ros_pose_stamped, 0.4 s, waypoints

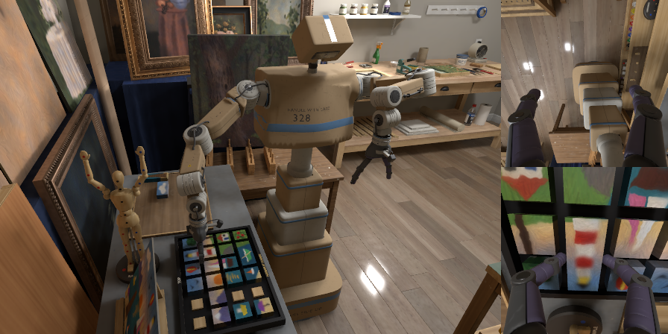R 378 -542 778, 0 -1 -100, 100 0 0, 51, tips 0 -34 146, 0 34 147. L 396 104 1023, 0 0 -100, 0 -100 0, 126, tips 0 75 146, 0 -74 147. Base. Camera 1248 -594 1648, -83 23 -50, 25 97 2
right_pose: {position: {x: 0.3781, y: -0.5416, z: 0.7780}, orientation: {x: 0.708, y: 0.707, z: -0.003, w: 0.005}}
right_gripper: {position: 0.0513}
right_thumb: {thumb_x: 0.0000, thumb_y: -0.0343, thumb_z: 0.1460}
right_index: {index_x: 0.0000, index_y: 0.0336, index_z: 0.1467}
left_pose: {position: {x: 0.3957, y: 0.1045, z: 1.0230}, orientation: {x: -1.000, y: 0.000, z: 0.001, w: 0.001}}
left_gripper: {position: 0.1261}
left_thumb: {thumb_x: 0.0000, thumb_y: 0.0746, thumb_z: 0.1460}
left_index: {index_x: 0.0000, index_y: -0.0741, index_z: 0.1465}
base: {forward: 0.0000, left: 0.0000, turn_left: 0.000}

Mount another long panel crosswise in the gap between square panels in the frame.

right_pose: {position: {x: 0.3782, y: -0.5416, z: 0.7885}, orientation: {x: 0.708, y: 0.707, z: -0.003, w: 0.005}}
right_gripper: {position: 0.0524}
right_thumb: {thumb_x: 0.0000, thumb_y: -0.0348, thumb_z: 0.1459}
right_index: {index_x: 0.0000, index_y: 0.0343, index_z: 0.1466}
left_pose: {position: {x: 0.3952, y: 0.1046, z: 1.0230}, orientation: {x: -1.000, y: 0.000, z: 0.000, w: 0.000}}
base: {forward: -0.0006, left: 0.0000, turn_left: 0.000}
